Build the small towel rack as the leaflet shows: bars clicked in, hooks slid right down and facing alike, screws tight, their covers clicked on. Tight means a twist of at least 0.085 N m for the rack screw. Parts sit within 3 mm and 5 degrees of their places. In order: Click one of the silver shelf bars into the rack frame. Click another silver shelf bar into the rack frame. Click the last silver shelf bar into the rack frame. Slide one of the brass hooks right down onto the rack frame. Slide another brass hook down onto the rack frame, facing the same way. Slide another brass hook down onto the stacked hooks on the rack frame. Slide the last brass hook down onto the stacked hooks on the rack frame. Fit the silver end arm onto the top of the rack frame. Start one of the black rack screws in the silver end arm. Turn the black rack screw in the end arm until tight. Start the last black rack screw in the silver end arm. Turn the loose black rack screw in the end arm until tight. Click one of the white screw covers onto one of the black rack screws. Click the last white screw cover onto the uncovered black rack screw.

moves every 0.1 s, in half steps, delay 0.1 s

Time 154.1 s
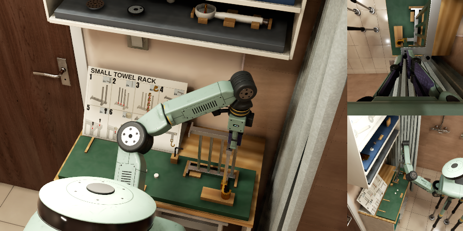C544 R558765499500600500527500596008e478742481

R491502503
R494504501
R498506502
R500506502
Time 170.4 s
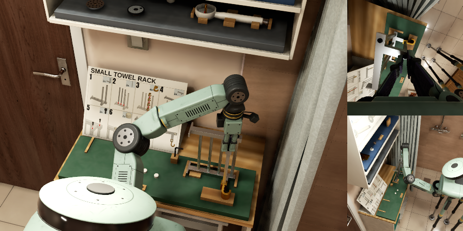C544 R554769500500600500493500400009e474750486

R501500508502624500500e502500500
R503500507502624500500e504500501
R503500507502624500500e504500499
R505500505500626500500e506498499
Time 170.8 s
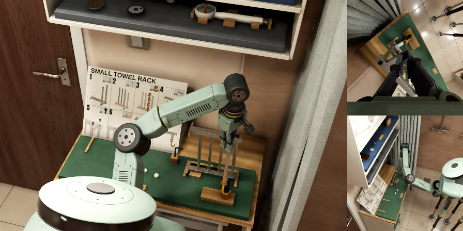C544 R554769501500600500426500433009e475750486

R505500505500624500500e506498499
R506500503500626500500e506498499
R504500501502624500500e504500499
R504500499502626500500e504500499
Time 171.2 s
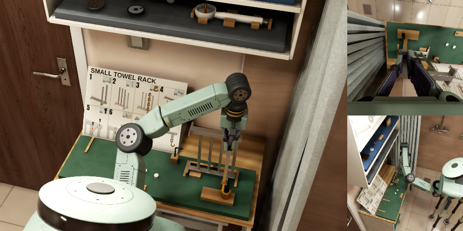C544 R555769502500600499404500527009e477749486

R505502497500622500500e504500499
R502500498500586500500
R502500500500540500500
hold
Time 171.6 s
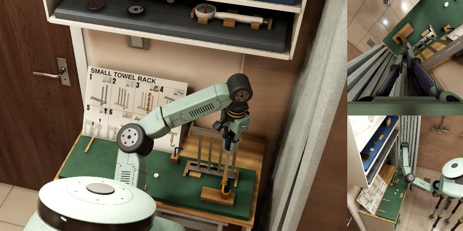C544 R556769501500600500445500584009e478750486

hold
R500502500502498500510
R500502500500498500508
R500500500500500500500
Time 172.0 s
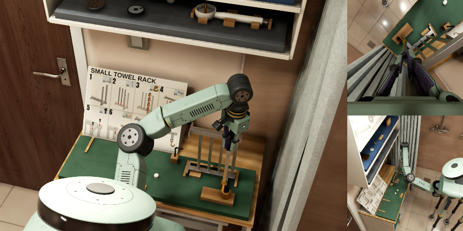C544 R556769501500600500446500584013e478750486

hold
R500500500500498500500
R498500502500460500500
R495500503500412500500
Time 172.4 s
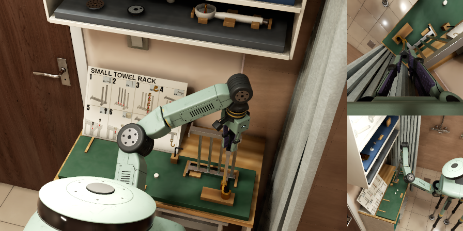C544 R556769501500600500443500582017e478750486

R495500503500384500500
R493500503500374500500e481466481
R493500503500376500500
R494500501500376500500e487486492
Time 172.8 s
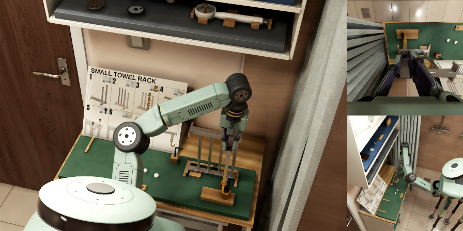C544 R555769502500600500401500514017e475745483

R494500499500378498500e488494496
R494500497500374500500e490500498
R493500495500374500500e494502501
R497500493500376500500e494500501
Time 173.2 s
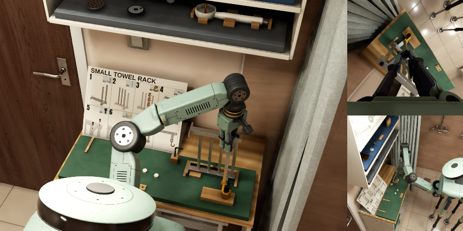C544 R554769502500600500427500432017e473742481

R497500495500376500500
R497500493500374500500e493488491
R499500494500376500500e498498498
R503500494500376500500e502502500
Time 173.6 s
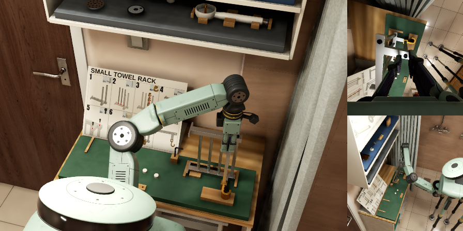C544 R553769500500600500508500400017e471740480

R505500495500374500500e502500500
R505500493500374500500e502500500
R505500497500378500500e504500501
R507500497500376500500e504500499
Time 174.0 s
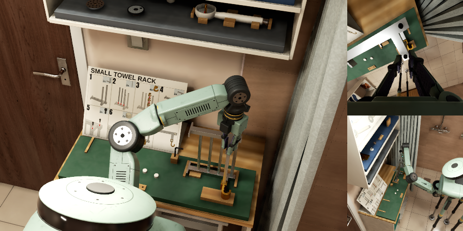C544 R554769499500600500583500444017e472741480

R506500499500376500500e506502501
R506498499500376500500e506502501
R506498501500374500500e506502501
R506500503500378500500e506500499
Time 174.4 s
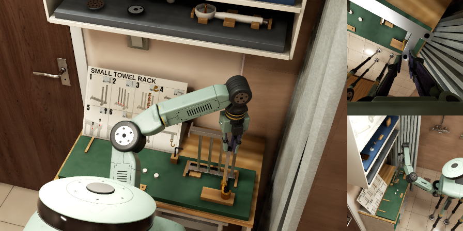C544 R555769499500600500596500529017e473741481

R505500505500376500500e506500499
R505500505500380500500e506500501
R503500505500416500500
R502500502500464500483
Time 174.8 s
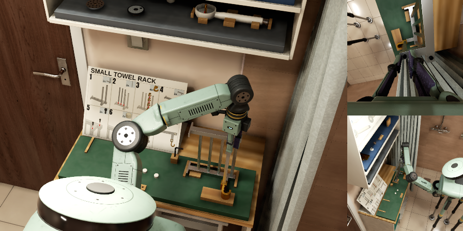C544 R556769500500600500540500592017e474741480

R500500500500492500500
hold
hold
hold
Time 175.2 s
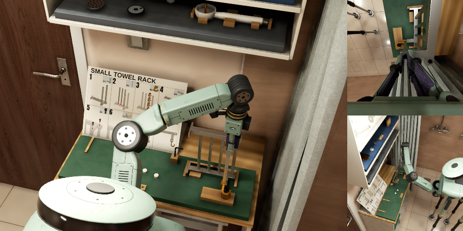C544 R556769500500600500533500595010e475740480

hold
hold
hold
R500500502500504500500
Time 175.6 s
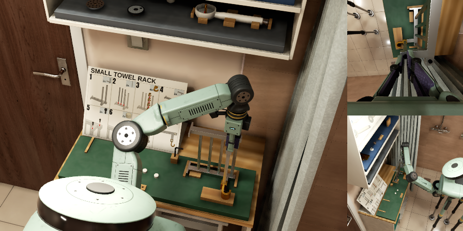C544 R556769500500600500533500594009e475740480

R498500500500540500500
R496500497500588500500e503530519
R495500495500616498500
R494500497500624498500
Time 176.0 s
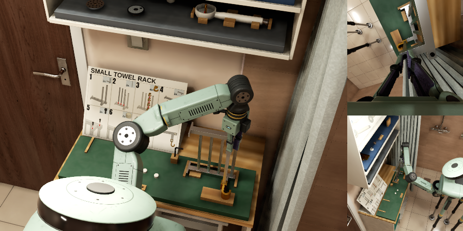C544 R556769499500600500567500574009e475743482

R492500497500626500500
R492500499502626500500
R492500501502622500500e499512506
R493500503500624500500e494500499
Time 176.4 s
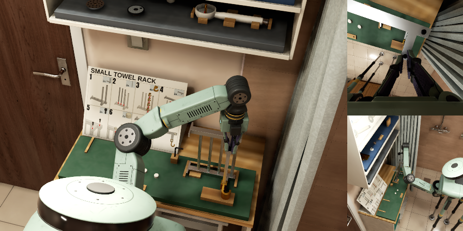C544 R555769499500600500600500493009e476749486

R493500505500624500500e494496499
R493500505500626500500e494498499
R495502505500626500500e496500499
R497500508502624500500e498498500
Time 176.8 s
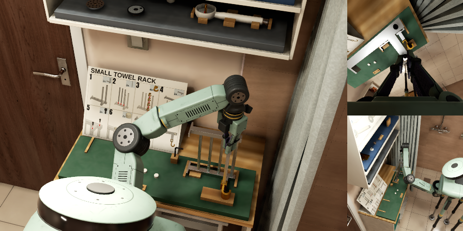C544 R554769499500600500557499418009e475750486

R499500508502624500500e500498500
R499500508500624500500e500500500
R501502508500626500500e502500498
R501500506502626500500e504498499
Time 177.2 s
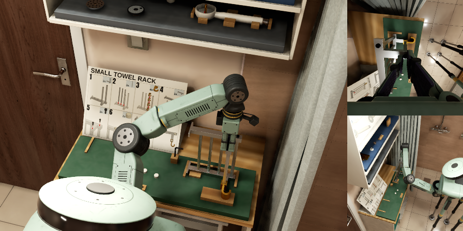C544 R554769501500600500471500404009e474750486

R503502507502622500500e504498499
R505500505502624500500e506498499
R505500505500626500500e506498499
R506500503500624500500e506500499
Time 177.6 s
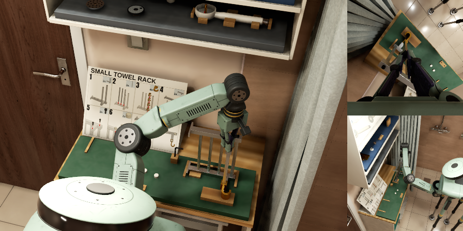C544 R554769502500600500407500462009e475749486

R506502501500624500500e506500499
R506502501502626500500e506500501
R506500499502626500500e504500501
R505502497500622500500e504500501
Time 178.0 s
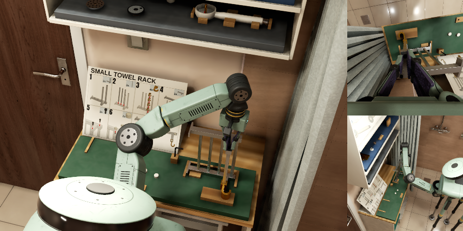C544 R556769502500600500413500549009e477749486

R502502498500584500500
R500502500500538500500
hold
hold
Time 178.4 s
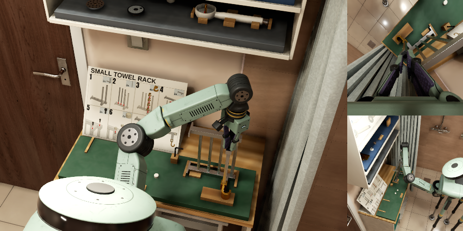C544 R556769501500600500446500584009e478750486

R500500500500500500500
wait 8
R500500500500500500510
R500500500500500500508
hold
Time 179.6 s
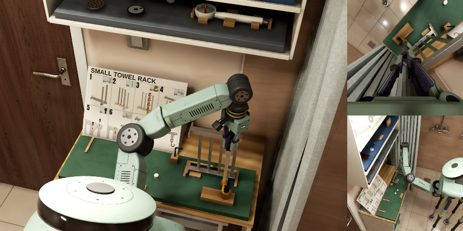C544 R556769501500600500446500584010e478750486

hold
R500500502500478500500
R497500504500430500500
R495500505500392500500
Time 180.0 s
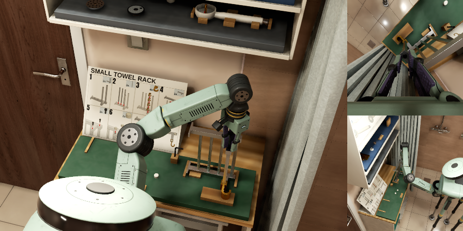C544 R556769501500600500442500581017e477750486

R493500503500378500500
R493500503500376500500
R494500501500376500500
R494500499500376500500e489486490
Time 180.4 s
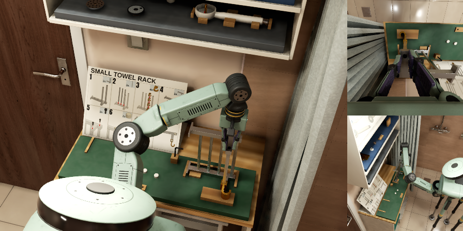C544 R555769502500600500401500512017e474744483

R492500499500374500500e494502501
R492500497500374500500e492500501
R495500495500376500500e494500501
R497500493500376500500e494494497
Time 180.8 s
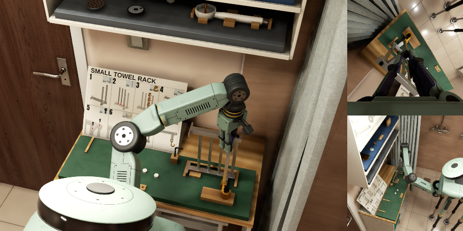C544 R554769502500600500428500430017e473743482

R499502494500374500500e498500500
R499500494500374500500e498500500
R501500494500376500500e500500500
R503500494500376500500e500500500
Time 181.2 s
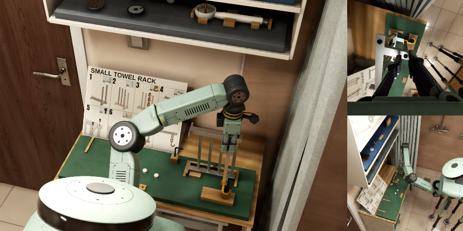C544 R553769500500600500509500400017e472742482

R503500494500374500500e500496498
R505500495500374500500e504502501
R505498497500378500500e506506503
R507500497500376500500e506502501
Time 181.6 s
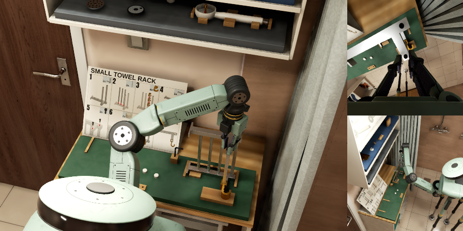C544 R554769499500600500584500445017e472742482

R508500499500374500500e508504503
R508500501500374500500e506500499
R508500503500376500500e506502499
R506498503500376500500e505496497
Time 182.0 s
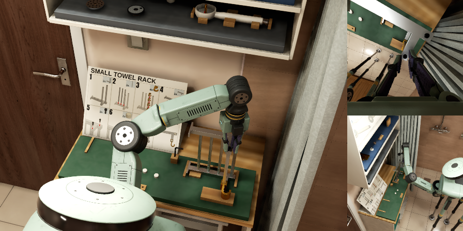C544 R555769499500600500598500520017e474743482

R503500505500376500500e504500501
R503500505500398500500
R502500502500444500500
R500500500500484500483
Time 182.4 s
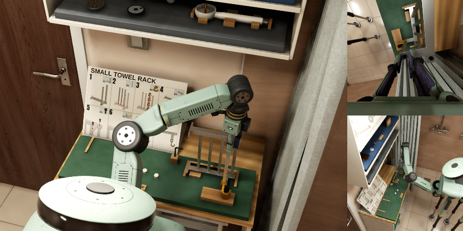C544 R556769500500600500540500592017e475742481

R500500500
hold
hold
hold
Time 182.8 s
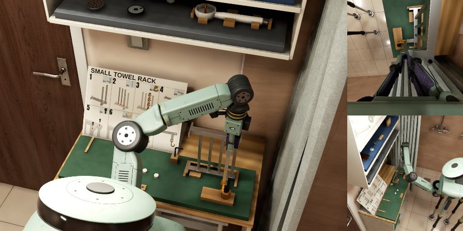C544 R556769500500600500533500594010e475741481

hold
hold
hold
R500500500500522500500
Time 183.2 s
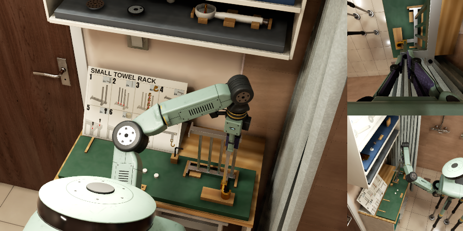C544 R556769500500600500534500594009e475741481

R498500498500564500500e500522512
R497500495500600500500
R495500495500614500500
R494500497500618500500
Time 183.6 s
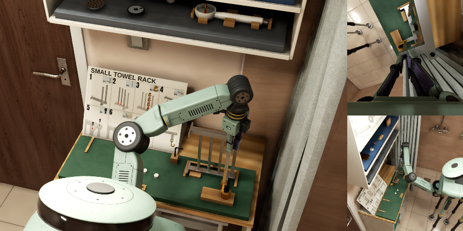C544 R556769499500600500567500574009e475745483

R494500499500616500500
R494500501500616500500e499516508
R494500501500614500500e493504503
R493500503500618500500e492500501
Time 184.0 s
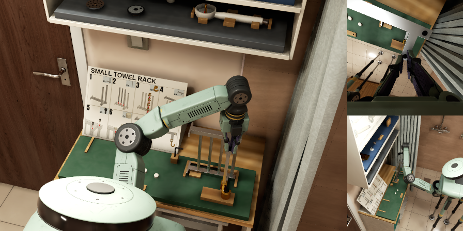C544 R555769499500600500600500500009e476749486

R493500503500618500500e494500501
R493500505500614500500e496500499
R495500505500616500500e496500499
R497500508500616500500e498500500
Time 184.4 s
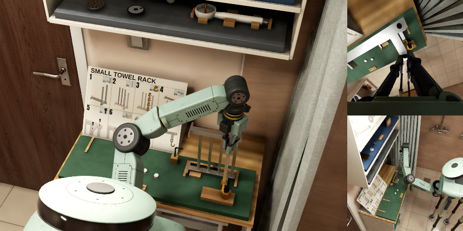C544 R554769499500600500566500425009e474750486

R497500508500616500500e500498500
R499500506500596500500e500496498
R499500504500550500500
hold
